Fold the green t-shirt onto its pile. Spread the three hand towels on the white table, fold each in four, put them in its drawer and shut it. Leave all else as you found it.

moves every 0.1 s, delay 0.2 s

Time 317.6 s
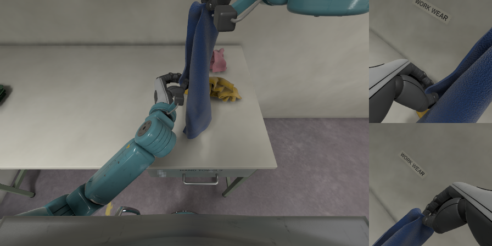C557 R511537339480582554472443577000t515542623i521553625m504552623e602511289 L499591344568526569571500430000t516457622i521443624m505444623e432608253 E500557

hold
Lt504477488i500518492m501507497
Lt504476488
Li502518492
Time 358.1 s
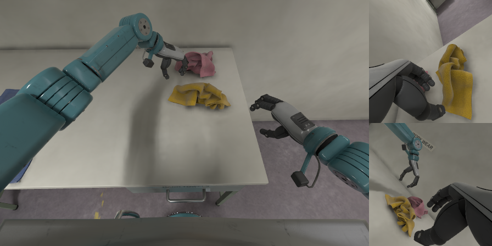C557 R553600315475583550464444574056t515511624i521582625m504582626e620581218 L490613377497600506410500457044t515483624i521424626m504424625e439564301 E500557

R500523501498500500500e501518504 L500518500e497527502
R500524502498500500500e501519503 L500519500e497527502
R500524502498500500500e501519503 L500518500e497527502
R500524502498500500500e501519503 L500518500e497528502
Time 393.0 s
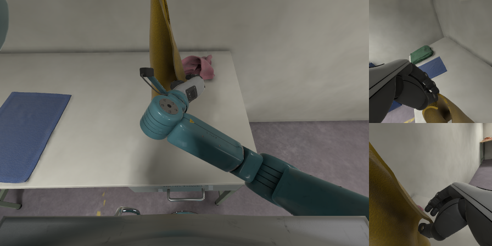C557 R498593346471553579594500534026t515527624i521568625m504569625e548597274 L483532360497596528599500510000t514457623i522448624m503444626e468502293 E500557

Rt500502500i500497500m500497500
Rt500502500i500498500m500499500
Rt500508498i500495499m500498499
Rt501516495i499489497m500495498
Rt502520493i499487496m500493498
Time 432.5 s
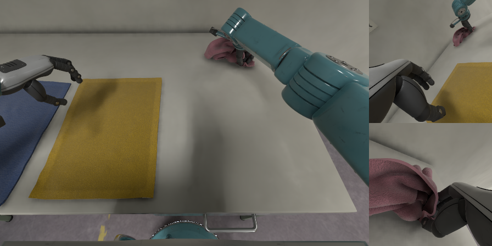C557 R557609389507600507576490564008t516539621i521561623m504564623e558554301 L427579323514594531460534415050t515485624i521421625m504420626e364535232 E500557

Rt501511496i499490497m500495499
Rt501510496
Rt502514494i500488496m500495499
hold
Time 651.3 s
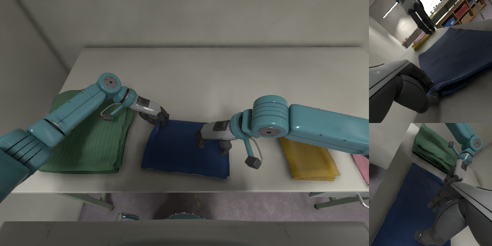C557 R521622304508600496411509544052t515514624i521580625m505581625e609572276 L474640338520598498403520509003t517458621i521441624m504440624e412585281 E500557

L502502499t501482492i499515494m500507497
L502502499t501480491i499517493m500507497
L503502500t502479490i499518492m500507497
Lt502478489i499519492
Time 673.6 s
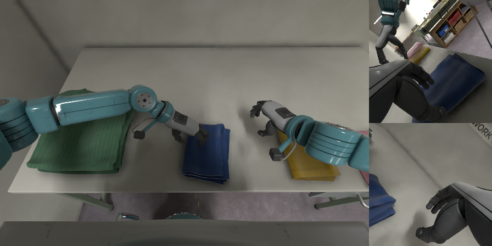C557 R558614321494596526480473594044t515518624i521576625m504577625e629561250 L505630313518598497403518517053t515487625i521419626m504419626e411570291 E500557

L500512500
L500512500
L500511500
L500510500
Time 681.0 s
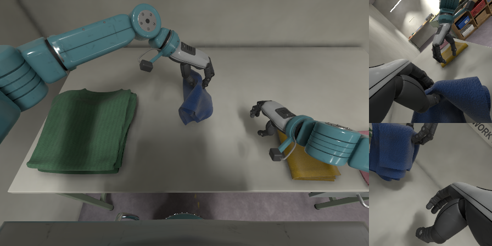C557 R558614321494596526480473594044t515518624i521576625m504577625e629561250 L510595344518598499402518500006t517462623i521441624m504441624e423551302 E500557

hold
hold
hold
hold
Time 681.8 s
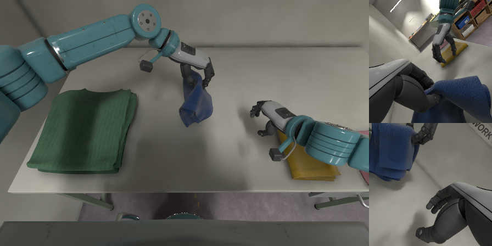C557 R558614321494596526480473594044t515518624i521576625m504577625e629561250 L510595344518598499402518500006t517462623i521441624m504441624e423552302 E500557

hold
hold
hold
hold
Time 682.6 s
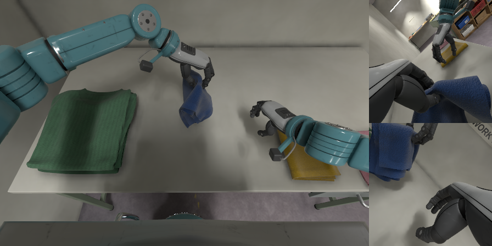C557 R558614321494596526480473594044t515518624i521576625m504577625e629561250 L510595344518598499402518500006t517462623i521441624m504441624e423552302 E500557

hold
hold
hold
hold
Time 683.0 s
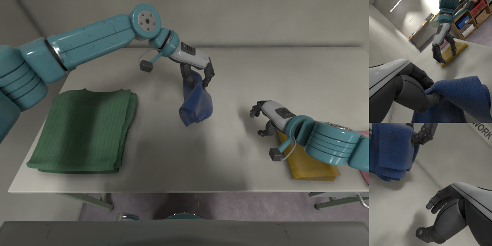C557 R558614321494596526480473594044t515518624i521576625m504577625e629561250 L510595344518598499402518500006t517462623i521441624m504441624e423552302 E500557

hold
hold
hold
hold
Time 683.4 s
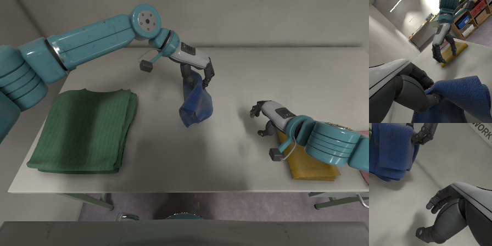C557 R558614321494596526480473594044t515518624i521576625m504577625e629561250 L510595344518598499402518500006t517462623i521441624m504441624e423552302 E500557

hold
L499495501
L498489501
L497485502
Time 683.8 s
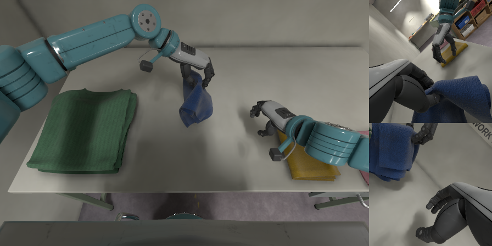C557 R558614321494596526480473594044t515518624i521576625m504577625e629561250 L510595344518598499402518500006t517462623i521441624m504441624e423552302 E500557

L496483502
L496482502
L497483502
L497486501
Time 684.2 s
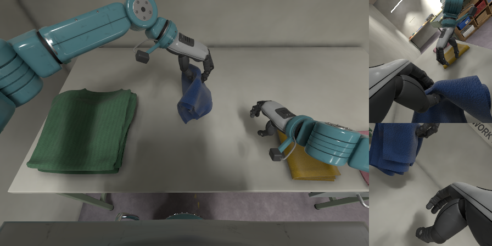C557 R558614321494596526480473594044t515518624i521576625m504577625e629561250 L509588345518598500402518500006t517462623i521441624m504441624e422549303 E500557

L498489501
L498494501
hold
L500500500
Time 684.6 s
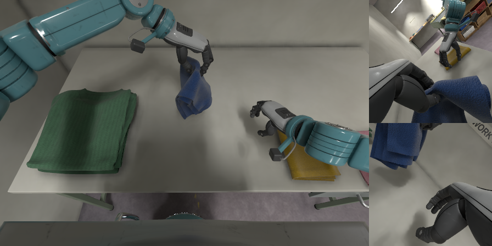C557 R558614321494596526480473594044t515518624i521576625m504577625e629561250 L508583345518598500402518500006t517462623i521441624m504441624e422546303 E500557

hold
hold
B499498499
B497493498
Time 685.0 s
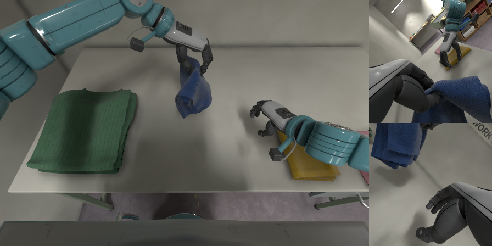C557 R558614321494596526480473594044t515518624i521576625m504577625e629561250 L508582345518598499402518500006t517462623i521441624m504441624e421546303 E500557

B494485496
B491476493
B488468490
B486461488
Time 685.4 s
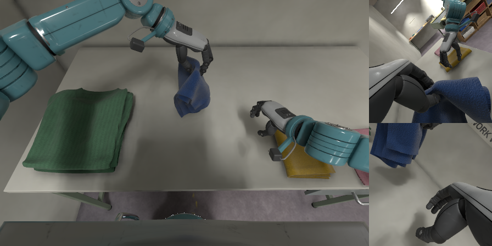C557 R558614321494596526480473594044t515518624i521576625m504577625e628561250 L508583345518598499402518500006t517462623i521441624m504441624e421546303 E500557

B483455486
B481450485
B479445484
B477441482
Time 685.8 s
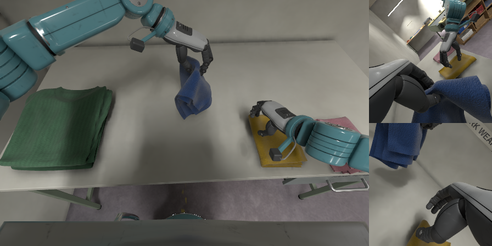C557 R558614321494596526480473594044t515518624i521576625m504577625e626561251 L508583345518598499402518500006t517462623i521441624m504441624e418546303 E500557

B476438481
B476437480
B475436480
B475436481
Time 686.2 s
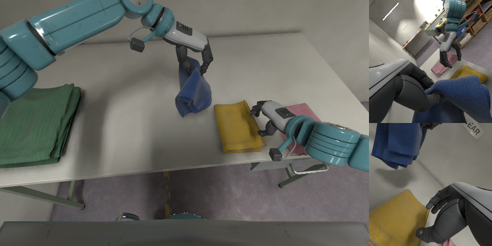C557 R558614321494596526480473594044t515518624i521576625m504577625e625561252 L508583345518598499402518500006t518462623i521441624m504442624e417546303 E500557

B476437481
B477439481
B478442482
B479447484
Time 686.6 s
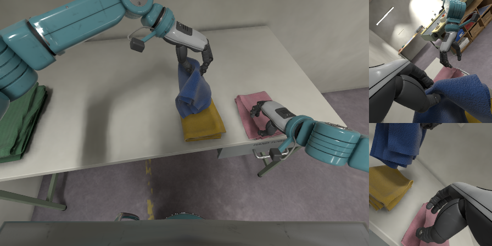C557 R558614321494596526480473594044t515518624i521576625m504577625e625561252 L508582345518598499402518500006t518462623i521441624m504442624e417546304 E500557

B481452486
B484458487
B487464489
B489471491
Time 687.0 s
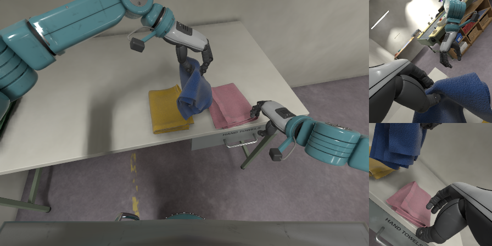C557 R557614321494596526480473594044t515518624i521576625m504577625e628561250 L508582345518598499402518500005t518462623i521441624m504442624e421546303 E500557

B492479494
B495487496
hold
hold
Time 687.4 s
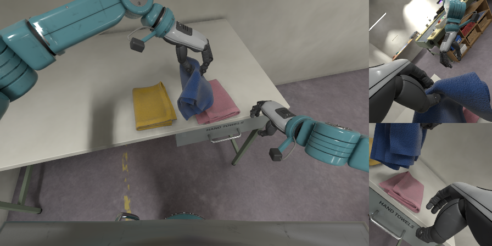C557 R557614321494596526480473594044t515518624i521576625m504577625e628561250 L507582345518598500402518500005t518462623i521441624m504442624e421546303 E500557

hold
hold
hold
hold
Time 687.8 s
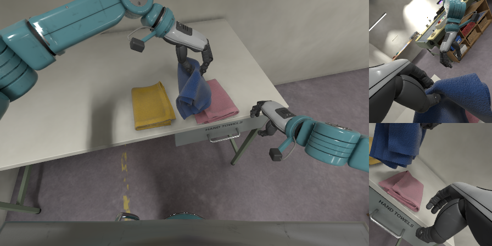C557 R558614321494596526480473594044t515518624i521576625m504577625e629561250 L508583345518598499402518500005t518462623i521441624m504442624e422546303 E500557

hold
hold
hold
hold
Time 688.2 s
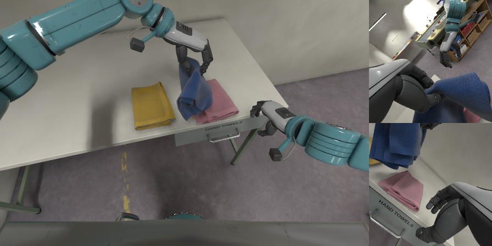C557 R558614321494596526480473594044t515518624i521576625m504577625e629561250 L508583345518598499402518500005t518462623i521441624m504442624e422546303 E500557

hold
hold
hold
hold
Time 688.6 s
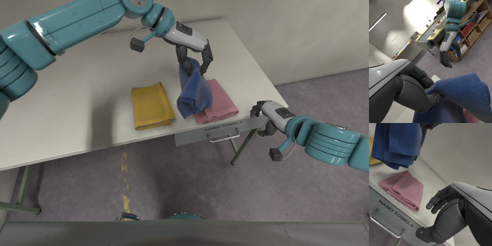C557 R558614321494596526480473594044t515518624i521576625m504577625e629561250 L508583345518598499402518500005t518462623i521441624m504442624e422546303 E500557

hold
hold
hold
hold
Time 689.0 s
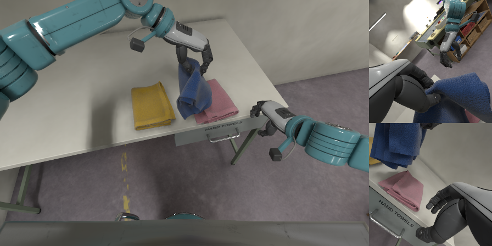C557 R558614321494596526480473594044t515518624i521576625m504577625e629561250 L508583345518598499402518500005t518462623i521441624m504442624e422546303 E500557

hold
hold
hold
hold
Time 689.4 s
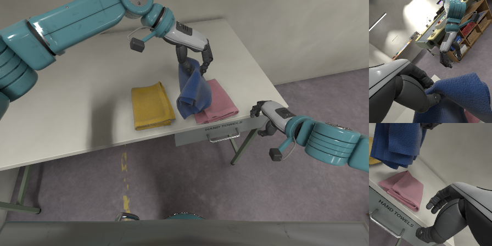C557 R558614321494596526480473594044t515518624i521576625m504577625e629561250 L508583345518598499402518500005t518462623i521441624m504442624e422546303 E500557

R499508498505500501500m500499500
R497516497509500502500t500501500i500499500
R496523495511499503500
R495525495512499503500
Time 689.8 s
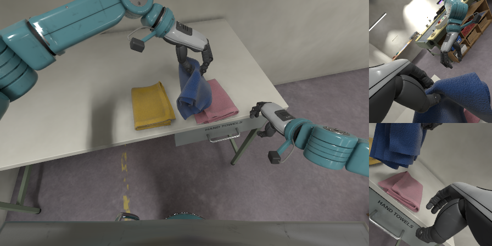C557 R557615321494596529480470593044t515518624i521576625m504576625e629562249 L508583345518598499402518500005t518462623i521441624m504442624e422546303 E500557

R494528494512499502500i500499500m500499500
R494530494511499502500
R494531495511499502500t500501500
R494530496511499502500i500499500e486525489
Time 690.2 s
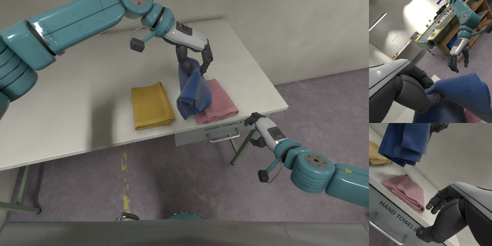C557 R555625320490589544480455587042t515518624i521575625m504575625e626570244 L508583345518598499402518500005t518462623i521441624m504442624e421546303 E500557

R494530498511499502500m500499500e484525492
R494531501510500502500e481525494
R493533505509500502500e477527497
R492534509509500502500i500499500e475527502
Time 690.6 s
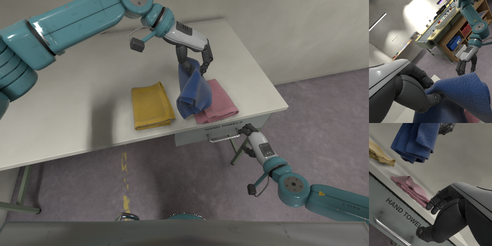C557 R552640319486580559481439577040t515519624i521574625m504574625e620581239 L508582345518598499402518500005t518462623i521441624m504442624e421546303 E500557

R492534511508500502500t500501500
R492531512508500502500t500501500
R494526510508500502500
R495520507508500502500
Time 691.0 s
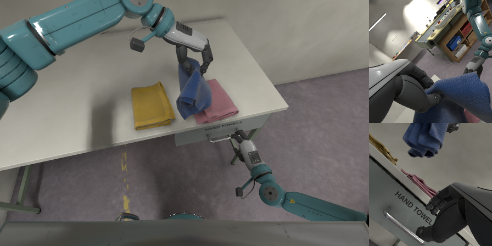C557 R549654323483571568483430569039t515520624i521573625m504574625e610592239 L508582345518598499402518500005t518462623i521441624m504442624e421546303 E500557

R497511504
hold
R500500500500500500500
hold
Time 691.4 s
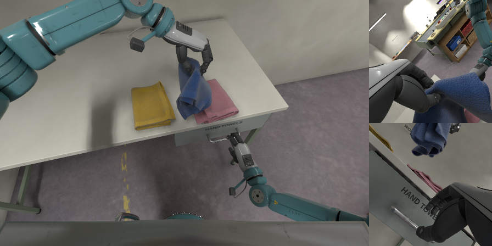C557 R547660326482564574485423562039t515520624i521573625m504574625e600599242 L508582345518598499402518500005t518462623i521441624m504442624e422546303 E500557

hold
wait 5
R500502502
R499505505i500499500
R498507508i500499500m500499500
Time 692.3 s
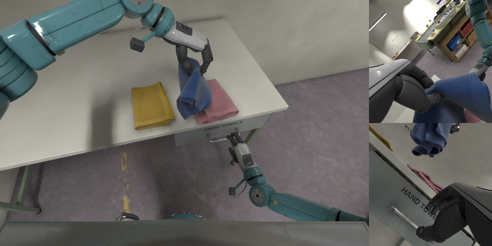C557 R547660326482564574485423562039t515520624i521573625m504574625e600599243 L508582345518598499402518500005t518462623i521441624m504442624e421546303 E500557

R497508509i501500500
R497509510i500501500
R498510511i500499500
R497510511t500501500i499500500
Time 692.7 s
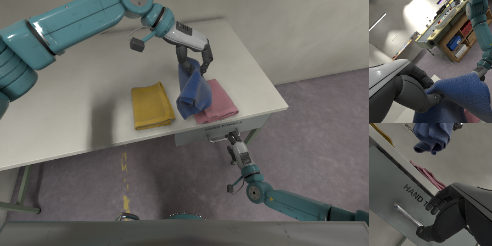C557 R546663329482564574485423562038t515520624i521573625m504573625e597600245 L508582345518598499402518500005t518462623i521441624m504442624e421546303 E500557

R497510511
R498510510
R498509509i500499500
R498507507i501500500m500499500
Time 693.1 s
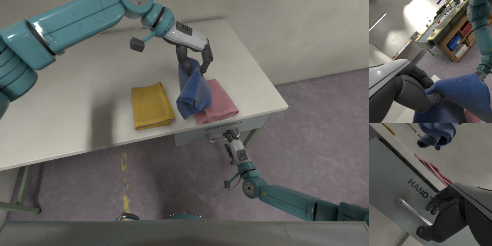C557 R545667333482564575485423562037t515520624i521572625m504573625e592602249 L508582345518598499402518500005t518462623i521441624m504442624e421546303 E500557

R499504505
R499503502
hold
R500500500
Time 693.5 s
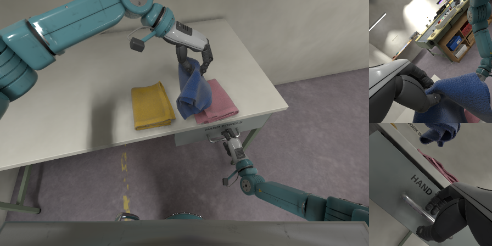C557 R544670336482564575485423562037t515521624i521572625m504572625e587603252 L508582345518598499402518500005t518462623i521441624m504442624e421546303 E500557

hold
Rt500503500i500497500m500497500
Rm500499500
Rt500511498i499493499m500497499
Rt500502500i500498500m500499500
Rt500508499i500494499m500496500
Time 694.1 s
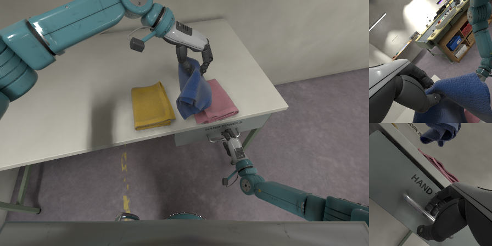C557 R544670337482564574485423562033t515523624i521570625m504570625e587603252 L508582345518598499402518500005t518462623i521441624m504442624e421546303 E500557

Rt500498501i500499501m500499501
Rt500502500i500498500m500499500
Rt501510497i500493498m500496498
Rt500501500i500498500m500497500
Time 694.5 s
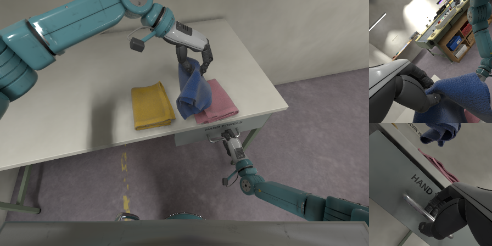C557 R544670337482564574485423562023t515529624i521565625m504568625e587603252 L508582345518598499402518500005t518462623i521441624m504442624e421546303 E500557

Rt500499500m500500501
Rt500504499i500497499m500499500
Rt500498501i499500500m499500500
Rt500505499i500496499m500497499
